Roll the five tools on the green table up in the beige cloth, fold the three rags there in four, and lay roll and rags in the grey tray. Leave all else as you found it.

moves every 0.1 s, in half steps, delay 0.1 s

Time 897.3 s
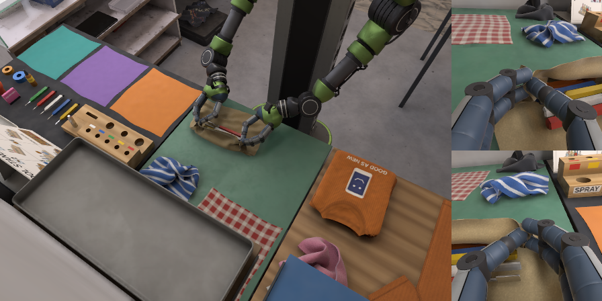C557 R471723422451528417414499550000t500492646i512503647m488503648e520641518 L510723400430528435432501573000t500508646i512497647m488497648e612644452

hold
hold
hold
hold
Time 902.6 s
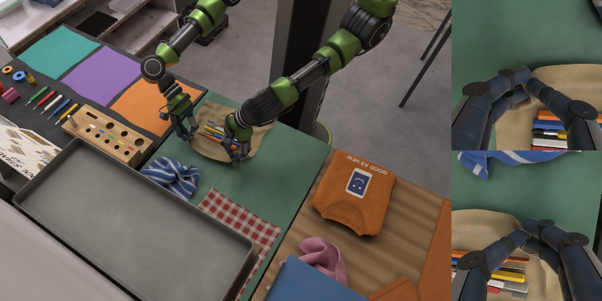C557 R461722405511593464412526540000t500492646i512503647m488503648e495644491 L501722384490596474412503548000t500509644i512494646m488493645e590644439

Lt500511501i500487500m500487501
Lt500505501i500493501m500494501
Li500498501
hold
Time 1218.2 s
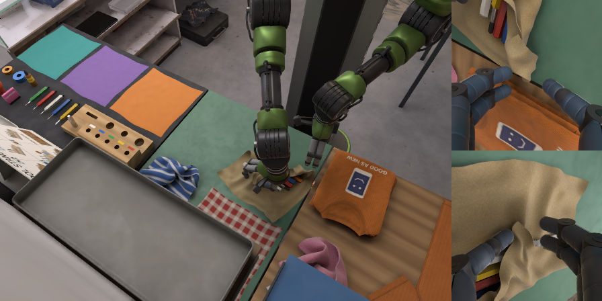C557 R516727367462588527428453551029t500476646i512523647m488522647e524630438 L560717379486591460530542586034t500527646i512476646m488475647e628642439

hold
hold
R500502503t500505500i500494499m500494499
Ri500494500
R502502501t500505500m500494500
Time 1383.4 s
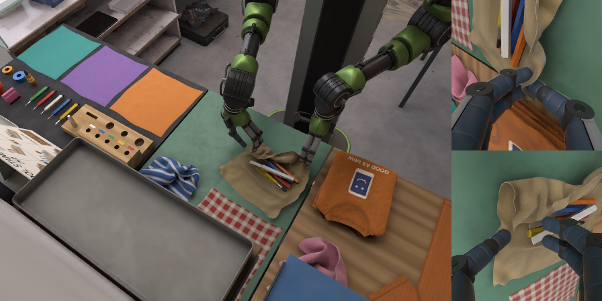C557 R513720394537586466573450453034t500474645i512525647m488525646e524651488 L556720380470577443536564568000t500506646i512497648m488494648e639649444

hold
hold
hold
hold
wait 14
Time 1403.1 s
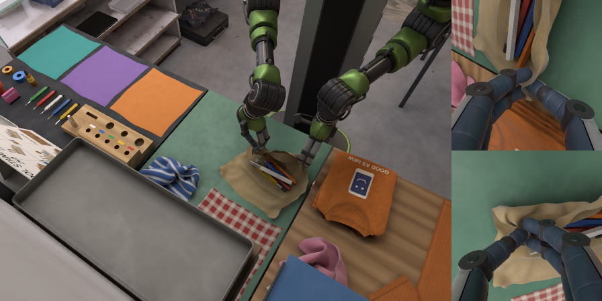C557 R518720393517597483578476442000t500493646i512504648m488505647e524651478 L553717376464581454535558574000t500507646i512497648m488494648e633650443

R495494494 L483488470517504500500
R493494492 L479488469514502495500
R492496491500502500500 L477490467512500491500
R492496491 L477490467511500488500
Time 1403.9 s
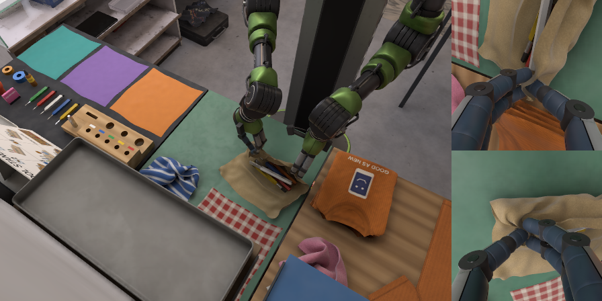C557 R515719390517597483578476442000t500493646i512504648m488505647e523651475 L546714365470590468541542581000t500506646i512497648m488494648e617651429

R490500487 L481508475510500490500
R488504489 L481512478510500490500
R486506489 L483516480510500490500
R487506488 L483518482509500492500
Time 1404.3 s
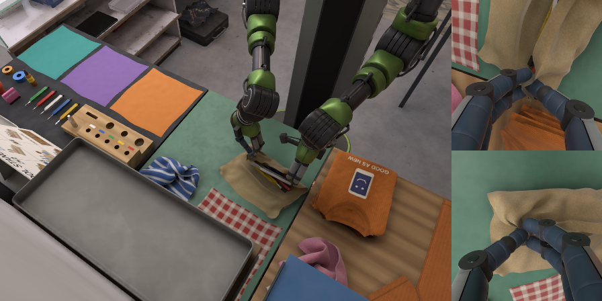C557 R513720387517597483578476442000t500493646i512504648m488505647e523650472 L543716361475593474543535583000t500506646i512497648m488494648e610650422

R492504491 L488512489
L494506495502500497500
hold
R500498503
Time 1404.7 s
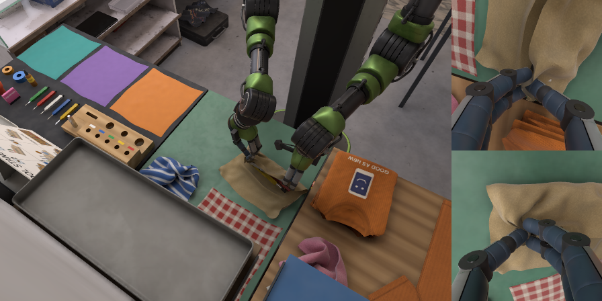C557 R512720386517597483578476442000t500493646i512504648m488505647e523650471 L541718359478595476544531584000t500506646i512497648m488494648e606649418

hold
L502498501
hold
hold
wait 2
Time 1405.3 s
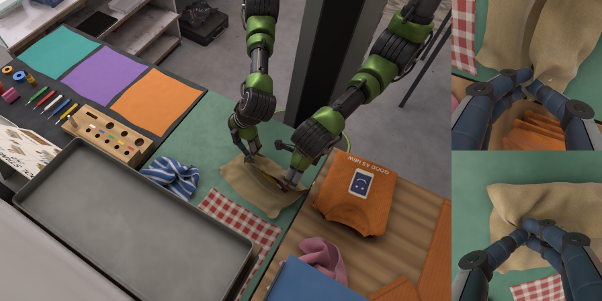C557 R512720386517597483578476442000t500493646i512504648m488505647e523650471 L541718359478595476544531584000t500506646i512497648m488494648e606649418

hold
hold
hold
hold
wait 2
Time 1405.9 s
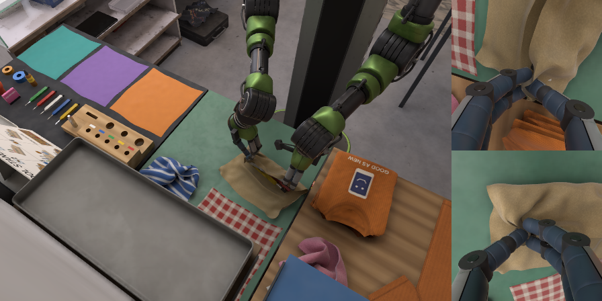C557 R512720386517597483578476442000t500493646i512504648m488505647e523650471 L541718359478595476544532584000t500506646i512497648m488494648e606649418

hold
hold
hold
hold
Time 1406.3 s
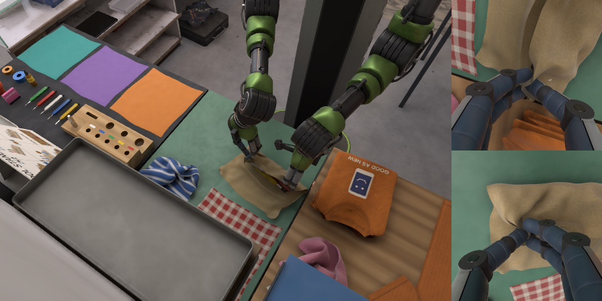C557 R512720386517597483578476442000t500493646i512504648m488505647e523650471 L541718359478595476544532584000t500506646i512497648m488494648e606649418

R498504499 L497504498501500498500
R497508498 L493510492505500496500
R495512496 L491514488506500495500
R492512497 L492516487506500495500
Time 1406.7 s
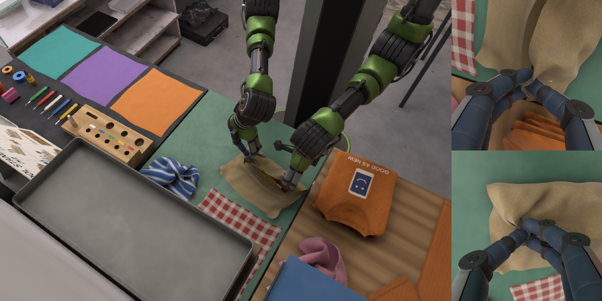C557 R512721385517597482578476442000t500493646i512504648m488505647e523650470 L541719358479595477544530584000t500506646i512497648m488494648e605649417

R492512497 L493516490504500495500
R494510498 L494516491504500495500
R496510499 L496516492504500495500
R498510499 L498516493505500496500
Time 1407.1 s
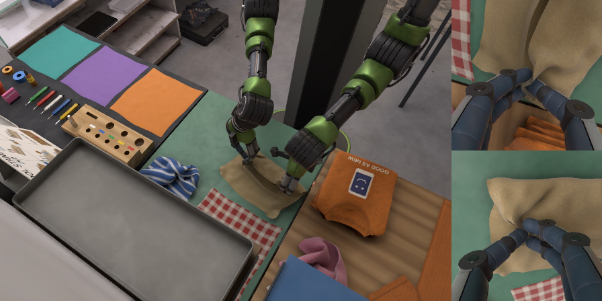C557 R510724385517597483578476442000t500493646i512504648m488505647e522650469 L539722356482596481545526585000t500506646i512497648m488494648e600647412

R498508499
hold
hold
hold
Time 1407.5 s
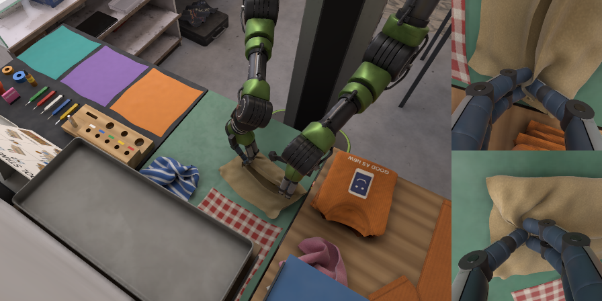C557 R510725384517597483578476442000t500493646i512504648m488505647e522650468 L539724355483597482545523586000t500506646i512497648m488494648e599646410

hold
hold
hold
hold
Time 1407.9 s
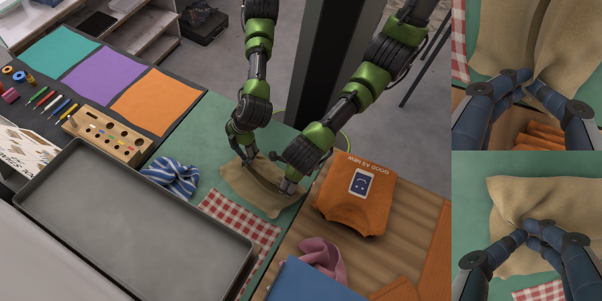C557 R510725384517597483578476442000t500493646i512504648m488505647e522650468 L539724355483597482545523586000t500506646i512497648m488494648e599646410

hold
hold
hold
R498498503 L498500499
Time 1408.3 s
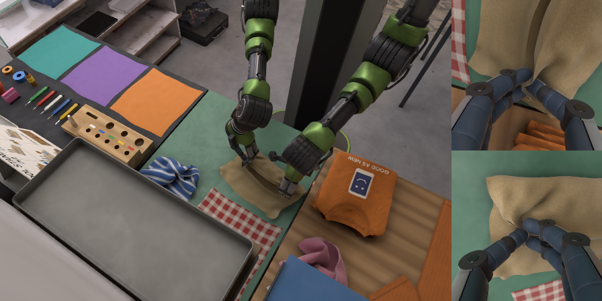C557 R510725384517597483578476442000t500493646i512504648m488505647e522650468 L539724355483597482545523586000t500506646i512497648m488494648e599646410

R496498505t500511493i500492495m500492495 L497500498t500489494i500508495m500509495
R492498507t500498497i500505498m500505498 L495500494t500504498i500493498m500495498
R492498507t500487499i500515499m500514499 L495500494t500515499i500483499m500485499
R492498507t500484500i500517500m500516500 L495500494t500517500i500480500m500484500
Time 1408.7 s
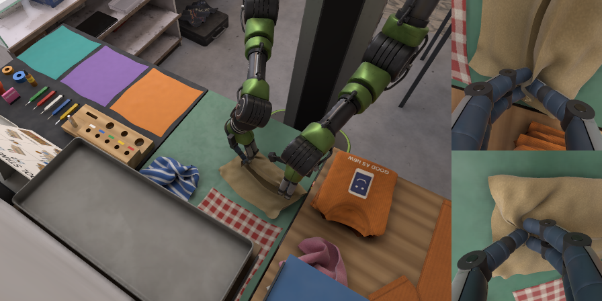C557 R509725385517597483578476442000t500492644i512506646m488507646e522650469 L538724354483597482545523586000t500507645i512495646m488493646e598645409

R495500506m500514501 L496500495t500515501
R495500506t500494500i500507500m500506500 L496500495t500506500i500492500
R495500506t500499500i500502500m500502500 L496500495i500498500
R496498505 L495500496
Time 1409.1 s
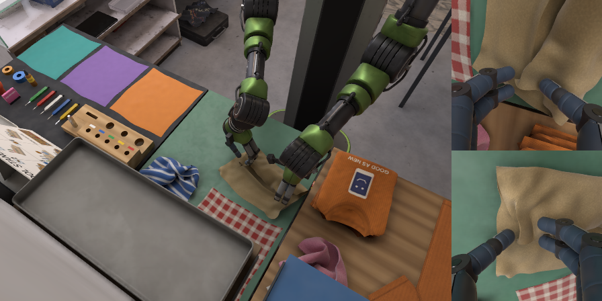C557 R508725386517597483578476442027t500478645i512521646m488521646e522650470 L538725353483597482545523586028t500523645i512478647m488478647e597645408

R498498503
hold
hold
hold
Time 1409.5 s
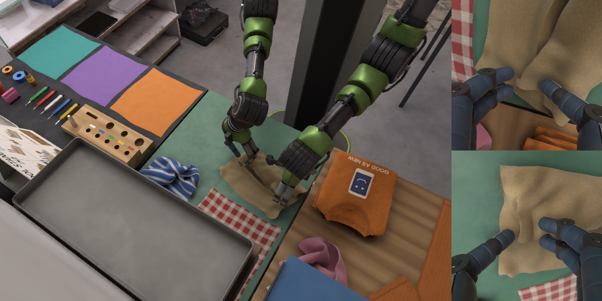C557 R507725386517597483578476442026t500478645i512521646m488521646e522650470 L537725353483597482545523586028t500523645i512478647m488478647e596645408

hold
hold
R497490500 L493504492
R492482501 L486506482
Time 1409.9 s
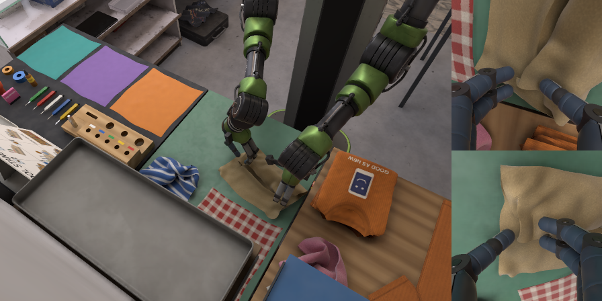C557 R507725386517597483578476442026t500478645i512521646m488521646e522650470 L537725353483597482545523586028t500523645i512478647m488478647e596644407

R487472500 L481496475
R486468499500502500500 L483484480500498500500
R486468499503512500500 L485474486502488501500
R488470499504524501500 L490472493504476505500
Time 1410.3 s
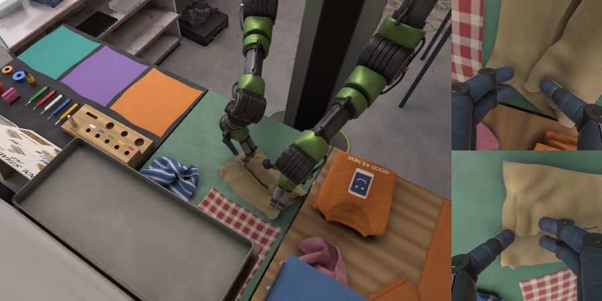C557 R505720386517597483577476441026t500478645i512521646m488521646e521650470 L534724349483597482545523586028t500523645i512478647m488478647e593642404

R488472499507532500500 L492470497505468506500
R491474498507536500500 L496472499505466506500
R493478500507538500500 L494472498505466506500
R494482501504538501500 L496474499505466506500
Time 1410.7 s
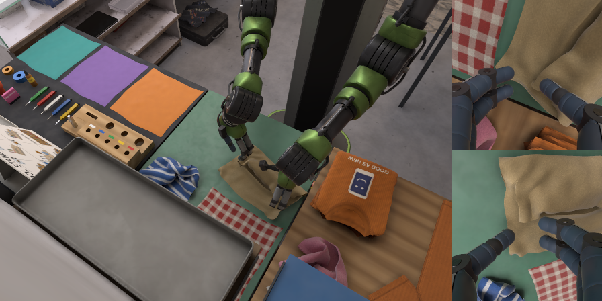C557 R503716385514598483565478427026t500478645i512521646m488521646e521649467 L532719348484597482528522594028t500523645i512478647m488478647e594643404

R496486499503538502500 L494474501505464506500
R496488499502534501500 L498478503505466506500
R498492499502524501500 L499484502505476504500
hold
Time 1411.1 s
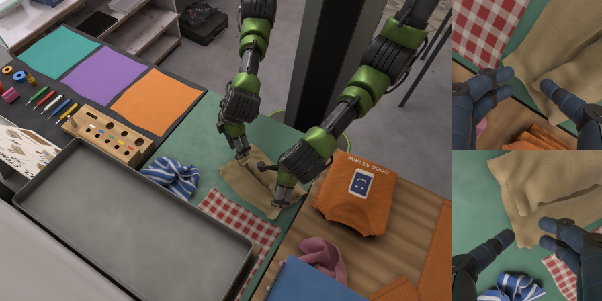C557 R502714385509598482547480414026t500478645i512521646m488521646e520649465 L531715348484597482507520598028t500523645i512478647m488478647e596644405

R502498501
hold
hold
R500498503493512502500t500494500i500506500m500506500 L499498502500498500500t500505500i500495500m500495500
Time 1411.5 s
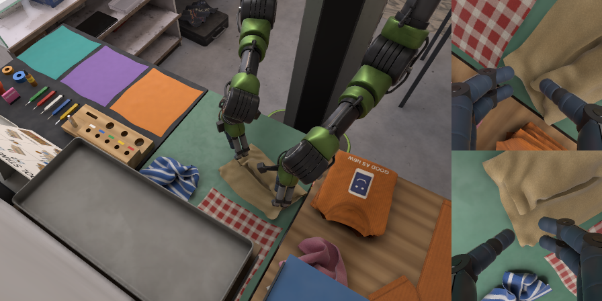C557 R502713385508598482545481413026t500478645i512521646m488521646e520649464 L531715348484597482504518598028t500523645i512478647m488478647e596643405

R498498503488526506500 L499498502500494500500
R498498503485536506500i500505500 L497498500501490498500
R496498502486538505500 L497498500501490498500
R497498500488538503500 L497498500502490497500
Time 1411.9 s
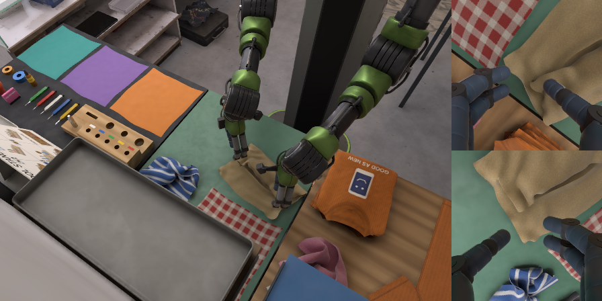C557 R501713385502597475530475408037t500472645i512527647m488527646e521649468 L531715347486597482500518598037t500528645i512473647m488473647e595643404

R497498500489538502500 L497500500501490498500
R497498500492538501500 L497498500501490498500
R496498499492538501500 L497498500501490498500
R496498499494538501500 L497498500502490497500
